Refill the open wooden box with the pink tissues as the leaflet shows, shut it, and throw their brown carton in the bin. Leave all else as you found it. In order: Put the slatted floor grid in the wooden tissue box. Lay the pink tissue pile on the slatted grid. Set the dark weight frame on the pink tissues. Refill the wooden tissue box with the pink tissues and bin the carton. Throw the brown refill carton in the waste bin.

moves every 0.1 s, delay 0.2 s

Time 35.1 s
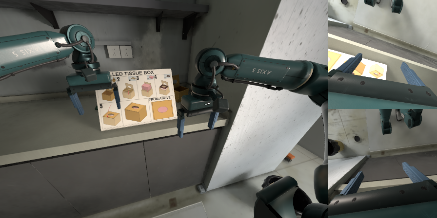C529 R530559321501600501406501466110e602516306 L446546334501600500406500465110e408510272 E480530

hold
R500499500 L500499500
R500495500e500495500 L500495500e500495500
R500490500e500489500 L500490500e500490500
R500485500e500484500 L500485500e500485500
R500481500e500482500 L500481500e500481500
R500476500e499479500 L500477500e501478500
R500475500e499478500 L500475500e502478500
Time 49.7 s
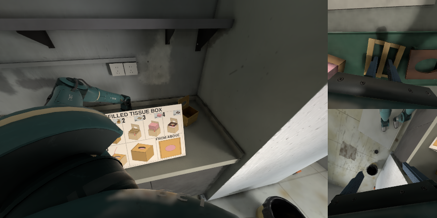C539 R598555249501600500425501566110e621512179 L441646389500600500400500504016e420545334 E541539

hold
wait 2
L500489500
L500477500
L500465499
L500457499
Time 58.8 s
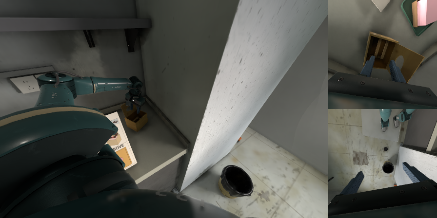C539 R598555249501600500425501566110e621512179 L453609390482598513411478539050e412538328 E541539

L459475491502489496516
L453488490502490496500
L452498489503490495515
Re500499500 L451509487503490496500e478502466
L453516486502491496514
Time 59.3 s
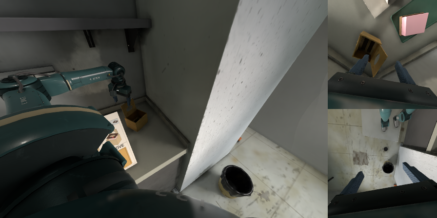C539 R598555249501600500425501566110e621512179 L433595385488598514403485521080e398537312 E541539

L455521486502491496500
L457525485502490496515
Re500500500 L459528483502490496500e489503473
L462531483503491496500e491505475
L467532483503491496500e493506478
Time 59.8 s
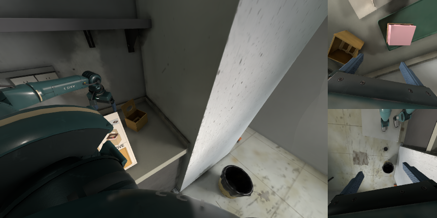C539 R598555249501600500425501566110e621512179 L409605378493598517400492502110e390538297 E541539

L472530483502492496500
L479523486502493497500
L486515490501495498500
L493508494
L498503498
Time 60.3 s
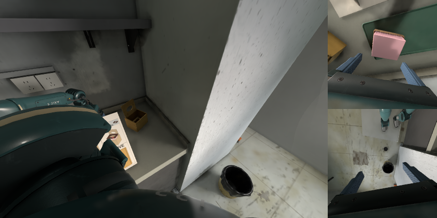C539 R598555249501600500425501566110e621513179 L394621369497598520401500487110e387540288 E541539

hold
hold
hold
L500511498
L499521496
L499524497501500500500
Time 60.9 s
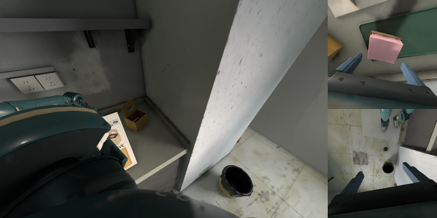C539 R598555249501600500425501566110e621513179 L393623368497598520401500487110e387540289 E541539

L500521498e501507502
L500518499
L500514500
L500508500
L500502500
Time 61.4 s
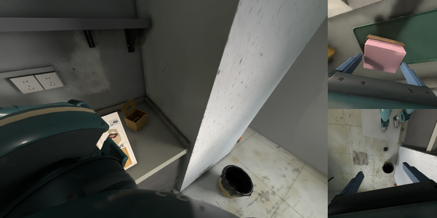C539 R598555249501600500425501566110e621512179 L393633367497598521401500486110e388542291 E541539

hold
L500499500500500500482
L500500500
hold
hold
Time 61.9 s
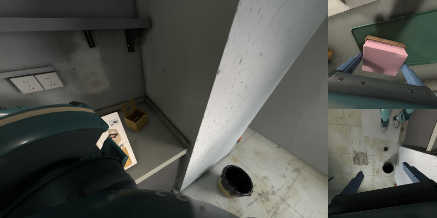C539 R598555249501600500425501566110e621512179 L393634368497598521401500487100e388542291 E541539

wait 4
L499501500
hold
L500501500
hold
hold
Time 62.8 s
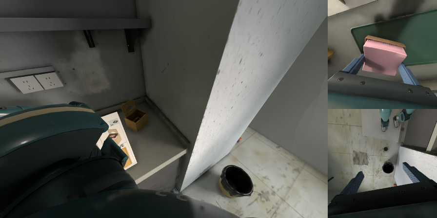C539 R598555249501600500425501566110e621512179 L393634368497598521401500486093e388542291 E541539

L500490500
L500479500
L501471502500498500500
L504467505500495500500e498495493
L510462510500490500500e499496498
L517458516500487500500e501495505
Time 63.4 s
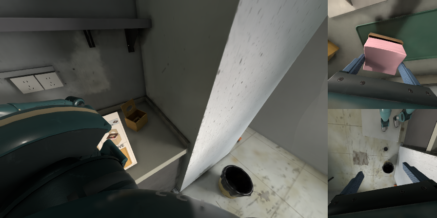C539 R598555249501600500425501566110e621512179 L394623368496598521401500483093e387540288 E541539

L524455515500486500500e502494509
L528454511500487500500e503495511
L532456505500487500500
L536458501500487500500
L541463498500487500500
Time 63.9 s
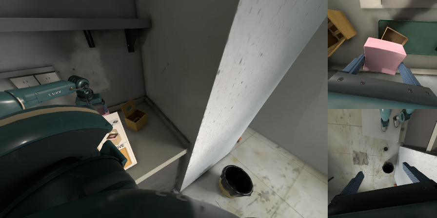C539 R598555249501600500425501566110e621512179 L406600374492598519408500460093e388538292 E541539

L546469498500487500500
L549478500500486500500e511501528
L552487503500486500500e515503535
L553498509500485499500
L551510514500485499500
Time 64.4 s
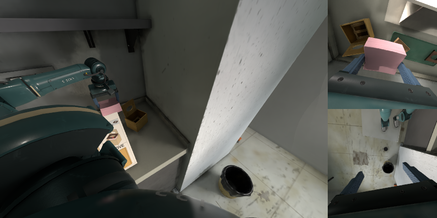C539 R598555249501600500425501566110e621512179 L431585374487598517421500439093e393537304 E541539

L544523519500485500500
L536532522500485500500
L525538524500486500500
L517539523501488500500
L510532519501490499500
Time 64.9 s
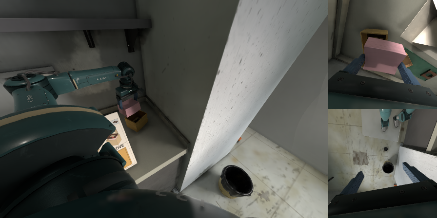C539 R598555249501600500425501566110e621512179 L452598384483598512441499419093e408537325 E541539

L505522514501493499500
L501511507
L500504502
L500500501500500500500
hold
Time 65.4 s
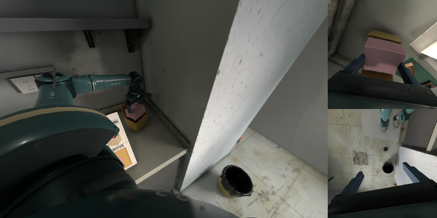C539 R598555249501600500425501566110e621512179 L455608390482598511450500414093e414539330 E541539

hold
hold
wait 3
L500499500
hold
hold
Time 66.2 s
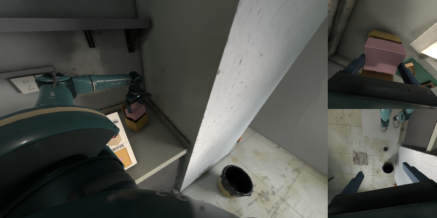C539 R598555249501600500425501566110e621512179 L455608390482598510450500414093e414539330 E541539

hold
L496506502
L494513503
L495516503
L498514501500499500500
L500513500
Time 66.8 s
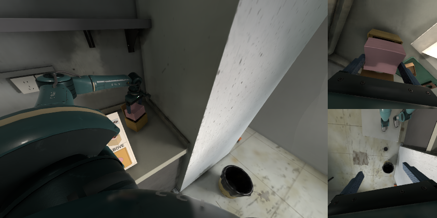C539 R598555249501600500425501566110e621512179 L454611391482598510450500414093e415540331 E541539

L500514500
L500516500
L500518500
L500518500
L500515500500500500517
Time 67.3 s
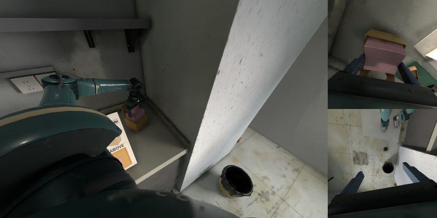C539 R598555249501600500425501566110e621512179 L454620391482598510451500413093e417542332 E541539

L500509500
hold
hold
hold
hold
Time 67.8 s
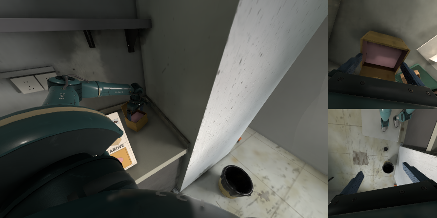C539 R598555249501600500425501566110e621512179 L454625391482598510451500413110e418543333 E541539

L500489499500502500496
L498476498500504500485
L490463496499507499500
L480457494499509499486
L470457494499509499500
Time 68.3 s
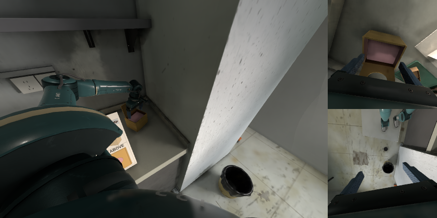C539 R598555249501600500425501566110e621512179 L452616390483598511446500416095e414540330 E541539

L464461493498509499487
L457470491498509499500
Re500500500 L452480489499510499487e475497469
L450494486499510500500e476500468
L450506484499509499489
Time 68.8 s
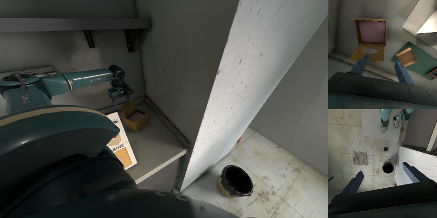C539 R598555249501600500425501566110e621512179 L432597386487598512432500427064e400536315 E541539

L450516482498509499500
L452522481498508500491
L455525480499508500500
L457527479499508499491e489500474
L457528478499507499500e491503476
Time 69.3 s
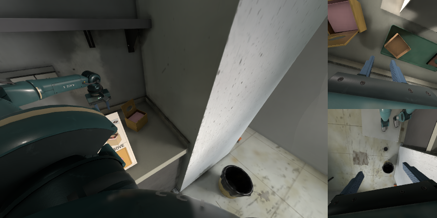C539 R598555249501600500425501566110e621512179 L406606376490599512421499439044e391534300 E541539

L458528479499507499494e493503479
L458529478499508500500e494504483
L459528479499508500500
L460528479499507499500
L462526481500507499500
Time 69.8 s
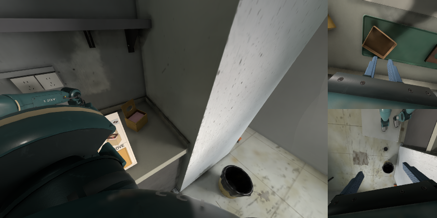C539 R598556249501600500425501566110e621513179 L382623364493599511412500452030e387537290 E541539

L471520485500505500500
L480513490500504500500
L490507495
Le500503498
hold
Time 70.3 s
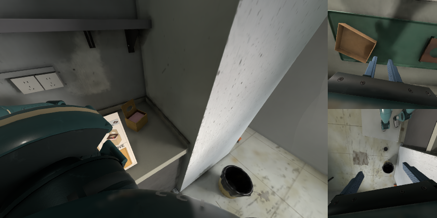C539 R598556249501600500425501566110e621513179 L370631358495599512409501459030e387540287 E541539

hold
R500499500 L500499500 B499500501
L500498501 B491503506
B476508516
B462513526
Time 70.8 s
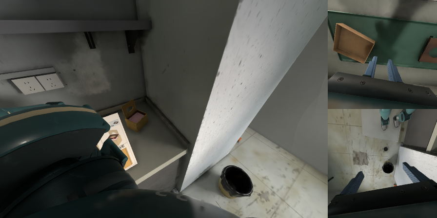C539 R598556249501600500425501566110e620513178 L370631358495599511409500459030e386541287 E541539

B453516531
L498501499500500500500 B453516532
B460514527
R502501500 L502499500 B474509518
hold
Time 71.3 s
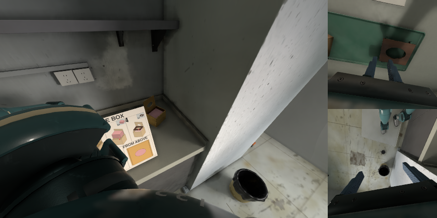C538 R599556249501600500425501566110e623513179 L370632358495599512409500459030e390541289 E541539

hold
hold
hold
hold
hold
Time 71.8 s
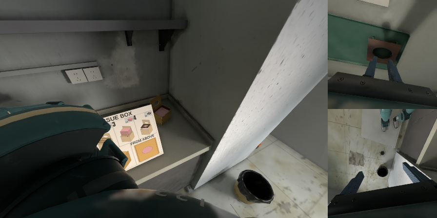C539 R598556249501600500425501566110e621513179 L370631358495599511409500459030e387541287 E541539

hold
hold
R500501500 L500502500
R500504500e500504500 L500504500e500504500
R500505500e500505500 L500505500e500505500
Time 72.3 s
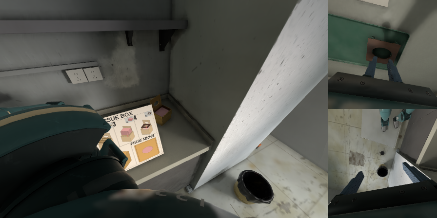C539 R599556249501600500425501566110e621513179 L370632358495599511409500459030e387541287 E541539

L500502500
hold
hold
hold
L501509501
L501518502
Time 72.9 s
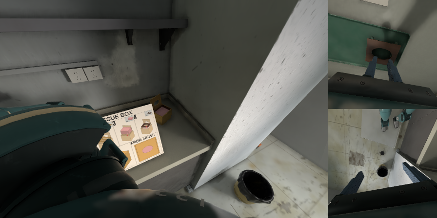C539 R598556249501600500425501566110e621513179 L370631358495599511409500459030e387541287 E541539

L501522503500499500500
L501521502
L501517501
L500512500500500500507
L500507500
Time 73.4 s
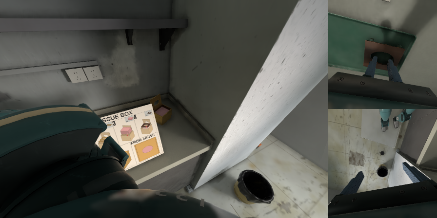C539 R598556249501600500425501566110e621513179 L371641359495599511409500458030e389545292 E541539

L500503500500500500519
hold
L500499500
L500499500
hold
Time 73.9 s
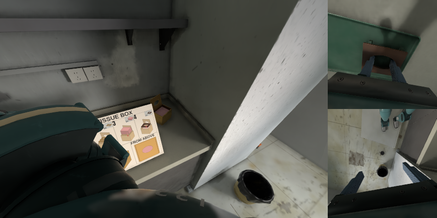C539 R598556249501600500425501566110e621513179 L371643359495599511409500458044e389546293 E541539

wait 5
L501500500
hold
hold
hold
hold
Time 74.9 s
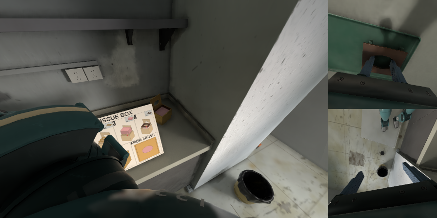C539 R598556249501600500425501566110e621513179 L371643359495599511409500458044e389546293 E541539

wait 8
L501488501e498496494
L505477502500499500500e496492492
L519472506499496499500e497487495
L533472512498494499500e500485504
L543472518498495499500e502487509
L545473520499495499500e503491511
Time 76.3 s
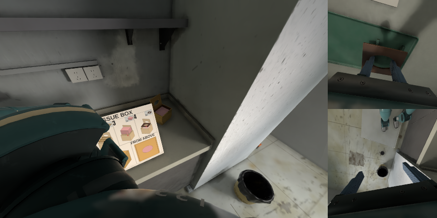C539 R598556249501600500425501566110e621513179 L378632362495599510411500454045e388540291 E541539

L545475520499495499500e504495513
L546475521499495499500e506497517
L546476521499496499500
L547476521499496498500
L547476520498496498500
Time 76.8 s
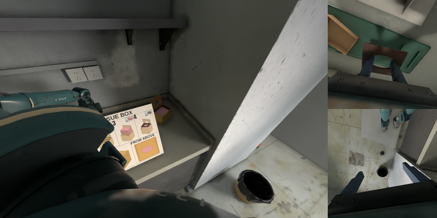C539 R598556249501600500425501566110e621513179 L403618373496600507416501446045e391538299 E541539

L547476519499495499500
L548478517499495499500
L549479515499496499500
L550479513499496499500
L551480511499495499500
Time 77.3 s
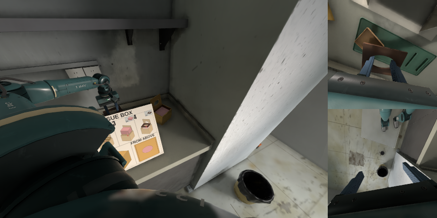C539 R598556249501600500425501566110e621513179 L431605382498600504421501439045e398537312 E541539

L552483509499495499500
L554484508499496499500
L555487508499496499500
L554490507499495499500
L555494508499495498500
